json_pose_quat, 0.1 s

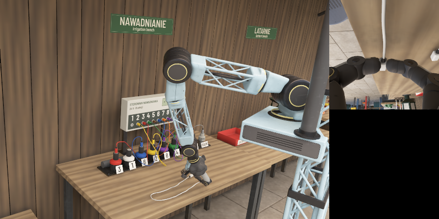R 432 -28 38, -10 -50 -86, 95 -31 7, 7, tips 0 -17 157, 30 124 157, 0 13 159, -30 125 156. Camera -219 1374 868, 53 -80 -28, -82 -57 8
{"arm": {"position": [0.432, -0.028, 0.038], "rotation": [0.180, 0.786, 0.560, -0.191], "gripper": 0.007, "thumb": [0.000, -0.017, 0.157], "index": [0.030, 0.124, 0.157], "middle": [0.000, 0.013, 0.159], "ring": [-0.030, 0.125, 0.156]}}

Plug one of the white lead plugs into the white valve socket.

{"arm": {"gripper": 0.000, "thumb": [0.000, -0.001, 0.147], "index": [0.030, 0.127, 0.156], "middle": [0.000, -0.013, 0.142], "ring": [-0.030, 0.126, 0.155]}}
